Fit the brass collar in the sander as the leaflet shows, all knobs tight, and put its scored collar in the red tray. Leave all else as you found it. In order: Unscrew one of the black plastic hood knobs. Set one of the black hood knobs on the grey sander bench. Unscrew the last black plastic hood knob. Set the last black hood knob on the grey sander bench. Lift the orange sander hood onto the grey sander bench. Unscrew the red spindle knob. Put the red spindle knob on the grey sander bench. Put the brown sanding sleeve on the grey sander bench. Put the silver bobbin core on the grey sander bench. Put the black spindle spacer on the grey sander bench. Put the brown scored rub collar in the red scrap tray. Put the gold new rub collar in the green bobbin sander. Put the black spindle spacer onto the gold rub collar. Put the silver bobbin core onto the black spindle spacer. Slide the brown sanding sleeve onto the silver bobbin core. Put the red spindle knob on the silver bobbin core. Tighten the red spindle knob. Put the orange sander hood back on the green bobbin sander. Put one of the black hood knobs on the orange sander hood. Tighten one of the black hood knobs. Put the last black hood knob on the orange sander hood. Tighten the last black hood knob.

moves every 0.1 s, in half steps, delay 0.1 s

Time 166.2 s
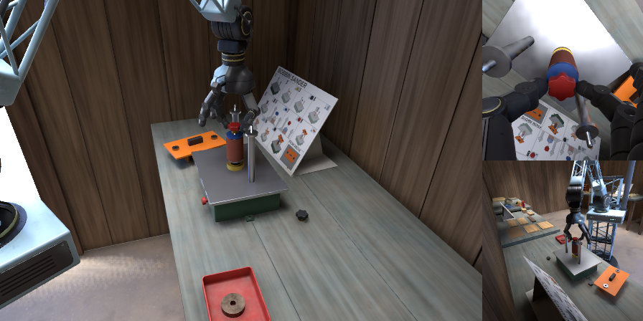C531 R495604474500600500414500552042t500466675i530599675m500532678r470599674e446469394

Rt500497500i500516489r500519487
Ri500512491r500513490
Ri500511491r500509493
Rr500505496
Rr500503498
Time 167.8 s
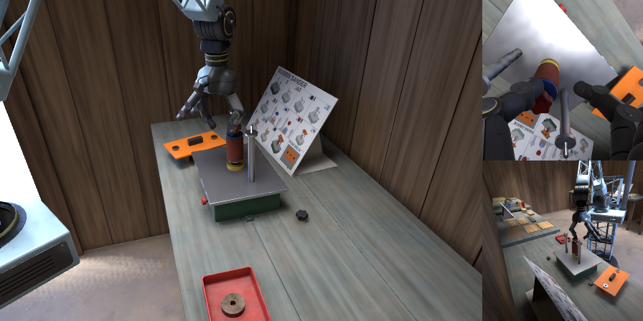C531 R482603474500600500415500552025t500469674i530619662m500517674r470615665e439465394

R504500554t500492502i500505496m500517504
R526502551t500492502i500505496r500505496
R546502536t500492502r500505496
R555504514t500491502
R551502488t500491502
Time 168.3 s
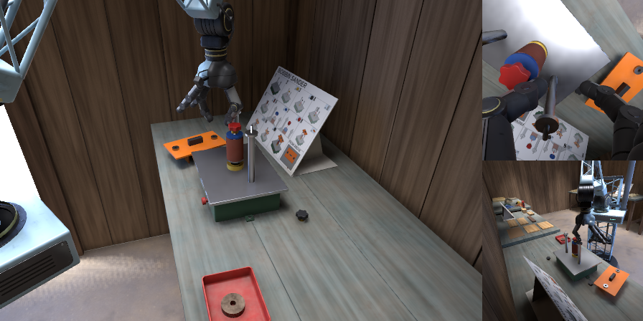C531 R486603486500600500414500552044t500467675i530624658m500534678r470623659e444471400

R542502468t500490501r500502498
R521502448t500491501
R499502439
R474500445t500498500r500503497
R458500462t500502500
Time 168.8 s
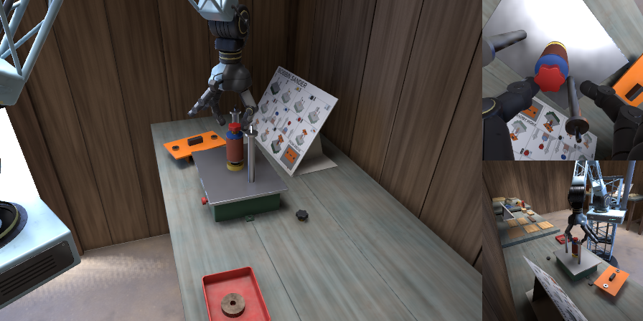C531 R492603476500600500414500551056t500455677i530623658m500534678r470622659e444468394

R451500485t500505499
R452500505t500507499
R464500532t500509499
R479500550t500510499
R505500562t500511499
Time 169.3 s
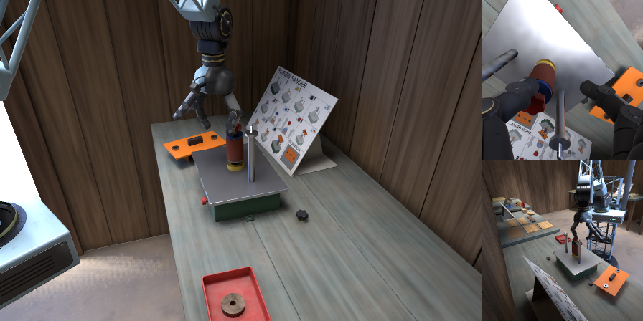C531 R480604475500600500415500553053t500458676i530623658m500534678r470622659e439466395

R531500558t500506499
R548504535
R553502514t500498500
R549502491t500495501
R542502469t500493501
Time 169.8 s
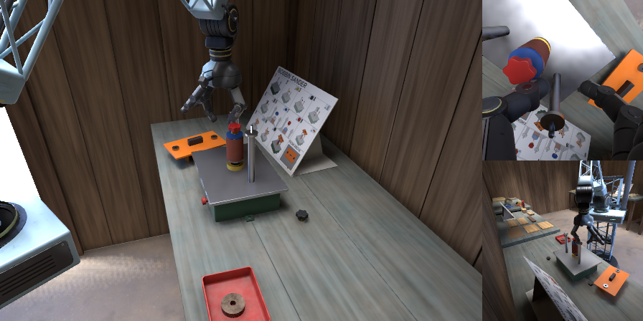C531 R489604486500600500414500552040t500471674i530623658m500534678r470622659e446471400

R523502450t500491502
R499502437t500490502
R472502431t500490502
R448502451
R447500486t500503500
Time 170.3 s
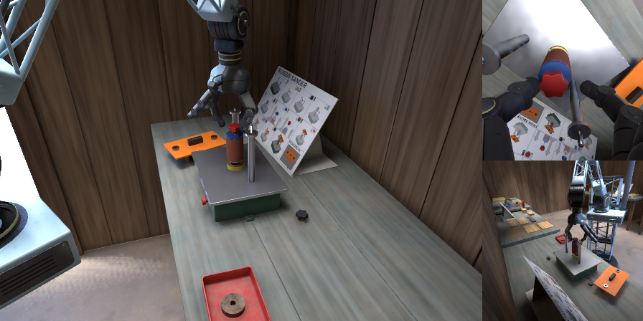C531 R490604473500600501414500551055t500456677i530623658m500534678r470622659e442467393

R451500507t500506499
R464500532t500508499
R479502550t500510499
R505502562t500510499
R531500558t500505499
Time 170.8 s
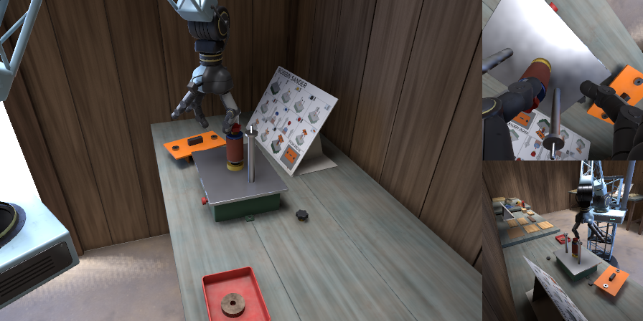C531 R480604479500600500415500553046t500465676i530623658m500534678r470622659e440467397

R548502535
R553502514t500497500
R549502491t500495501
R542502469t500493502
R521502450t500492502
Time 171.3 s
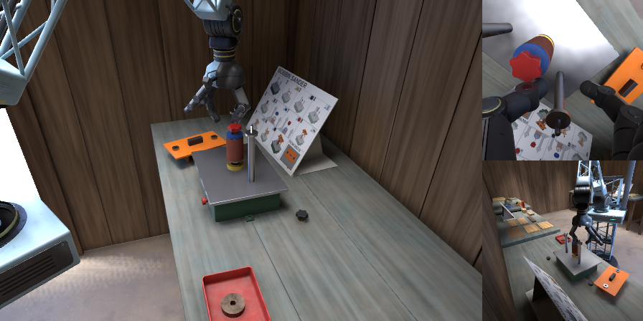C531 R491604485500600500414500551041t500470674i530623658m500534678r470622659e446472399

R500502443t500491502
R486504449t500492501
hold
Rt500503500
Rt500505500
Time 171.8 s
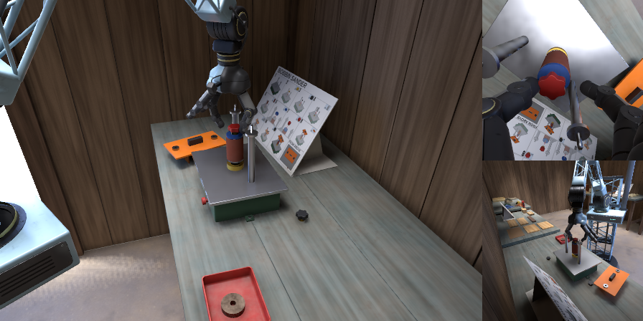C531 R492604476500600500414500551055t500456677i530623658m500534678r470622659e445469395

Rt500507500
R496500499t500508499
R482500487t500509499
R466500475t500510498
R453500485500500500500t500511498
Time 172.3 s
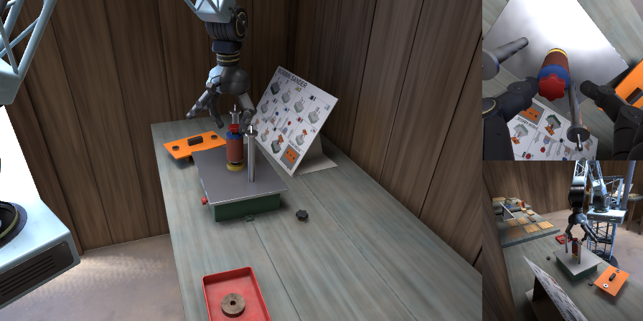C531 R490604474500600500414500552054t500457677i530623658m500534678r470622659e442467393

R452500503t500512498
R461500526t500512498
R476500542
R495502551
R516502550
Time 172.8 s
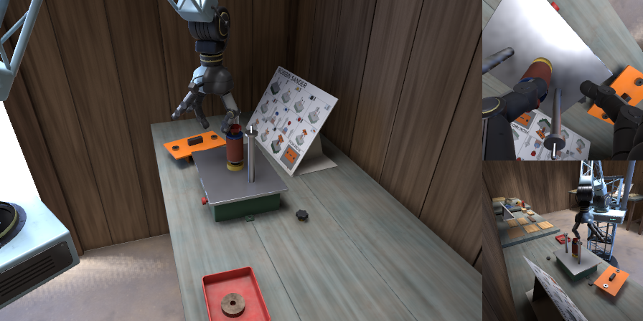C531 R480604478500600500415500552041t500470675i530623658m500534678r470622659e440467397

R532502540t500498500
R543502528t500496501
R544502508t500494501
R543502488t500493502
R534500469t500491502
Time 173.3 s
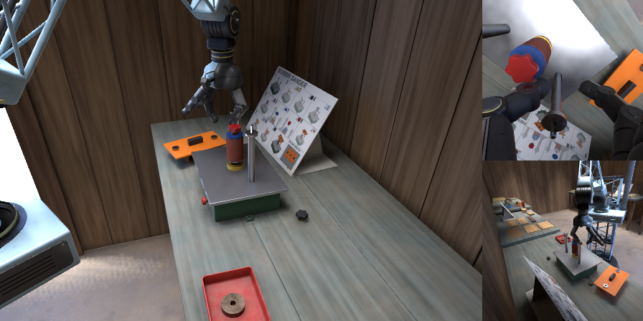C531 R489604486500600500414500551040t500471674i530623658m500534678r470622659e446472400

R519500453t500490502
R496502444t500490502
R478502447t500494501
R490502457
R512500470t500503499
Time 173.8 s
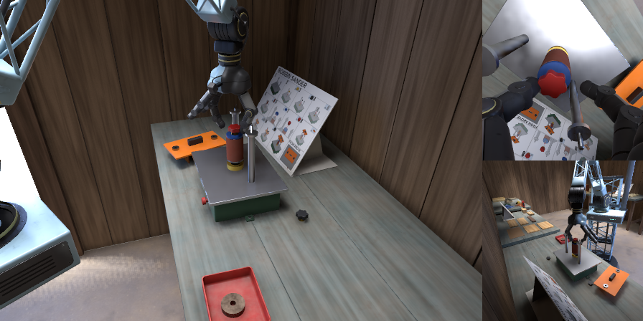C531 R492605474500600500414500551054t500457677i530623658m500534678r470622659e444468393

R521498493t500504499
R516500514t500505499
R508500515
R503500506
hold
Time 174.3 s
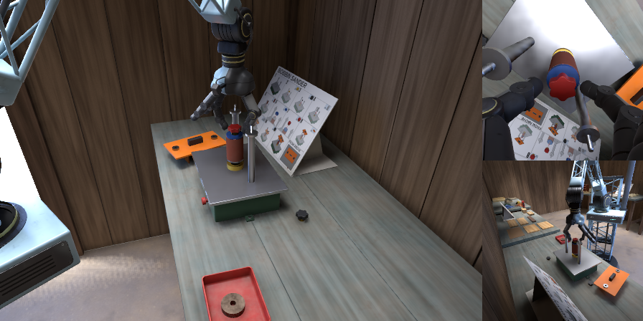C531 R495604474500600500414500552049t500462676i530623658m500534678r470622659e446469394

hold
R500500500500504500500
R500500500500500500500
R500500500500470500500
R500500500500440500500
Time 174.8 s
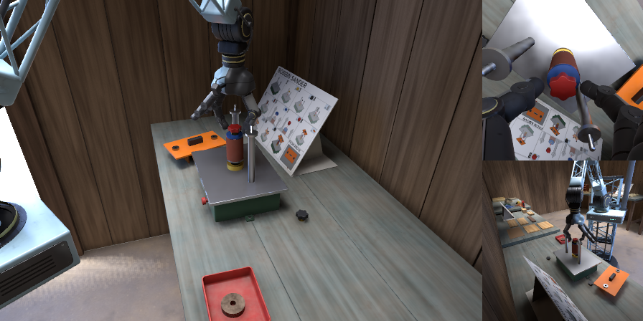C531 R495605474500600500413500549048t500463676i530623658m500534678r470622659e447470394

R502498498500428500500
R500498500500428500500
R500500500500430500500
R500500500500432500500
R500500500500432500500
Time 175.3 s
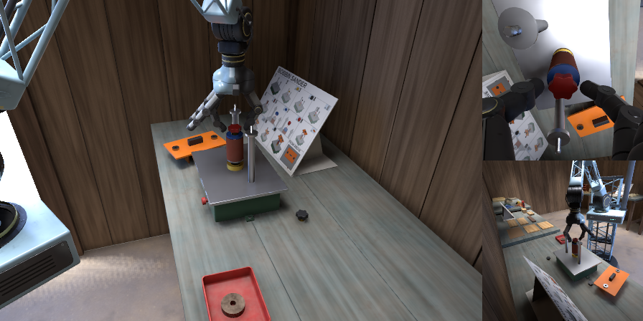C531 R495604474500600500401500485048t500463676i530623658m500534678r470622659e453472389

R500500500500432500500
R500500498500430500500
R500500500500430500500t500502500m500499500r500502498
R500502500500432500500t500505500m500495500
R500502500500436500500t500509500m500492500e536520472
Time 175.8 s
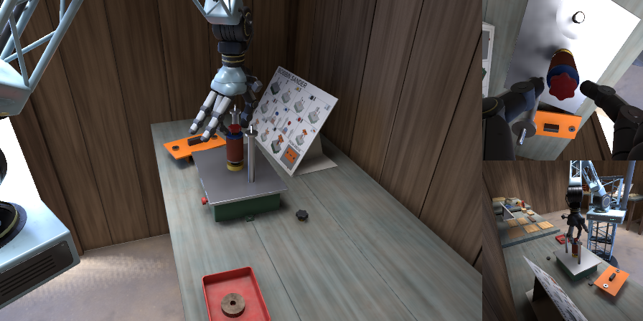C531 R495604474500600500432500427048t500463676i530623658m500534678r470622659e459475384

R500500500500460500500t500511500m500489500r500503497e534520473
Rm500493500
Rt500505498i500500499m500489496r500502498e509506493
R498502500t500514494i500497502m500473489r500499501
Rt500524489i500494505m500459480r500495504
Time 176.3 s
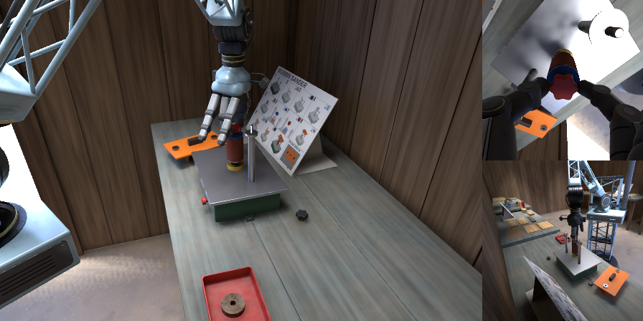C531 R495604474500600499452500413034t500471676i530622660m500528678r470621661e464478380

R498500500502504500500t500525489i500493505r500493506
R500498500500522500500t500527489i500494504m500458480r500492506
R500498500500544502500i500496503r500492506
R500498502500552500500i500499501r500493505
R500498500500554500500
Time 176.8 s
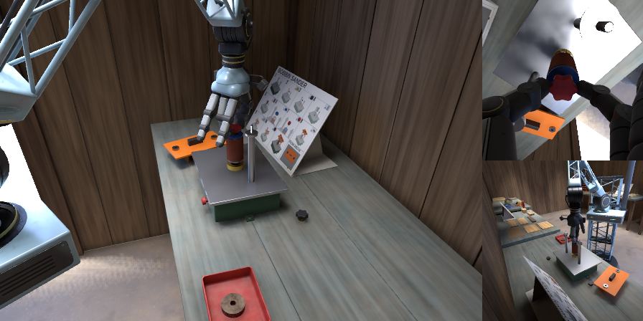C531 R495605474500600500434500425032t500472675i530607671m500527677r470611668e462477382

R500498500500554500500
R500498500500554500500
R500498502500554500500e469484523
R500498502500552498500
R498498502500552498500
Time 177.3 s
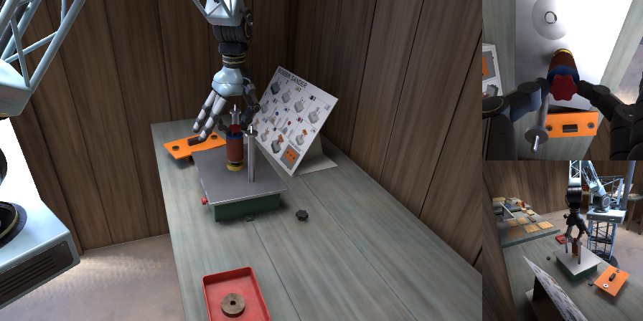C531 R495605474500600500405499467032t500472675i530609670m500527677r470608670e455473387

R500498500500554500500
R500498500500554500500
R500498502500554500500
R500498502500554500500
R500498502502554500500
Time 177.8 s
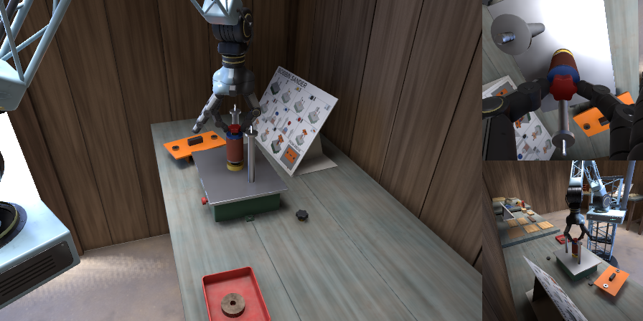C531 R495605474499600500401499517032t500472675i530609670m500527677r470608670e450471391

R500498502502554498500
R500496502500552498500
R500498502500540500500
R500500500500498500500
hold
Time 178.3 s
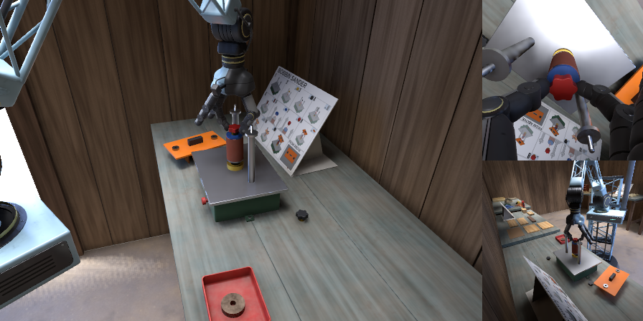C531 R495605474500600500416500554032t500472675i530609670m500527677r470608670e447470393

hold
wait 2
Rt500524491i500499500m500462483
Rt500511497m500482495
Rt500499500i500501500m500499500
R500498500i500500501m500501500
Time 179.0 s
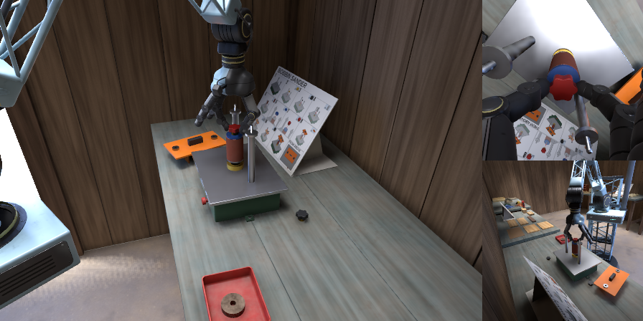C531 R495605474500600500412500548033t500471675i530607671m500527678r470608670e447470393

Ri500501500
Rt500500499
Rt500499500m500501500
hold
R500500500t500499500
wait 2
R500490500
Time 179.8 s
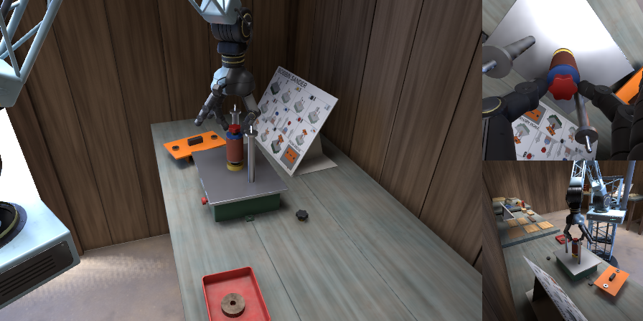C531 R495605474500600500412500548038t500468675i530608670m500530678r470608670e447470393

R500478500
R498454500500502500500
R498432502500506500500i500502498r500502499
R495424509500508500500t500499500i500508494m500501500r500509493
R489434518500508500500i500511492r500508494
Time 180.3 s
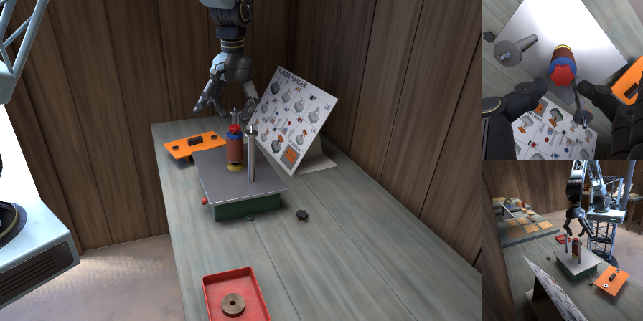C531 R494591474500600500414500551039t500468675i530608670m500530678r470610669e442466390

R484452527500506500500
R478468532500506500500i500514489r500514489
R474488540498508500500t500503500m500497500
R469506551500510500500t500504499i500506494m500493498r500510491
R461528562500512502500t500499500i500504496m500500501r500506495
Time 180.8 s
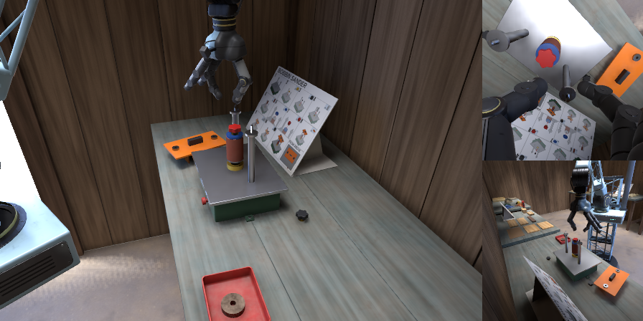C531 R488584485500600500418500558036t500469675i530622660m500528678r470621660e438465394

R454546570500514500500t500501501m500499501
R450562574500516500500t500506499i500503497m500490498r500503497
R448574574500518500500t500499501i500504496m500499500r500503497
R452578572502518500500t500500501i500505496r500503497
R454580572502518500500
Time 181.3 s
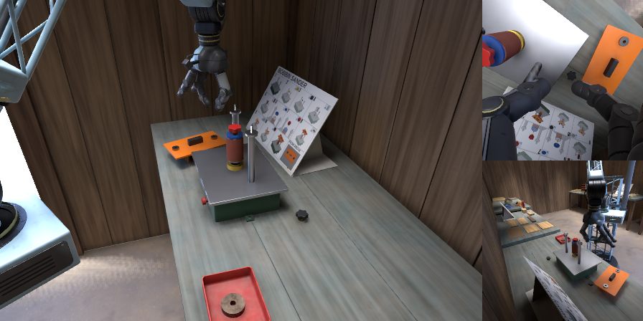C531 R476601504500600499429500570031t500470675i530620662m500525677r470621660e441475412

R454582570502518500500
R453584568502518500500i500504496r500505496
R453582568502518500500
R455582567502516498500r500503497
R459576563502514498500i500504496
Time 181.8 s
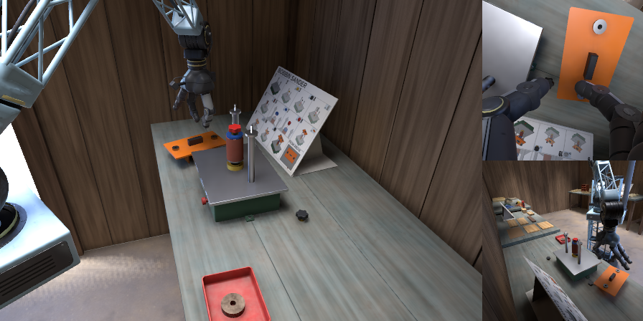C531 R463624523500600499442501581034t500470676i530622660m500527678r470625656e441489433

R464566554502512500500i500503497
R474548540r500499500
R484532527502504500500
R492516513
Ri500503497r500501500
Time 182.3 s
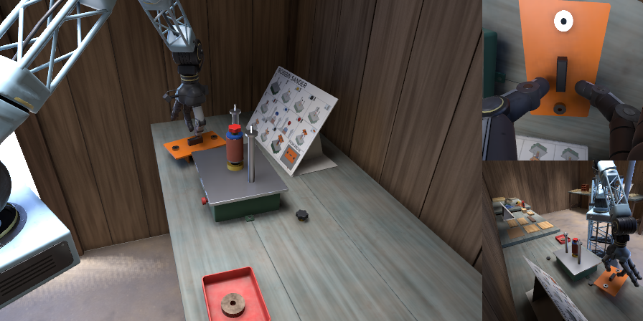C531 R457635533500600499447500585034t500470676i530621661m500527678r470624657e439498443

Rr500500501
Rr500500501
R500500500i500503497r500499501
R502506498
R503514495500498500500i500503497
